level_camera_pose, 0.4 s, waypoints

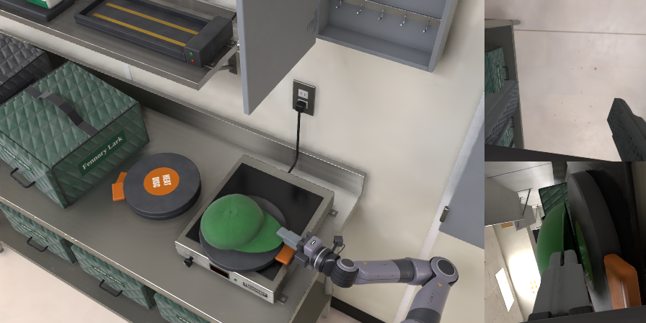R 46 1264 813, -74 9 66, 4 100 -8, 2. L -249 1074 283, 0 100 0, -64 0 -77, 94. Camera 2297, -4 76 65, 100 5 0
R512816453426509566504600492002 L438769321500600500436500423094

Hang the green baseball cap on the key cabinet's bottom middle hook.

R516789453452484586496599516000
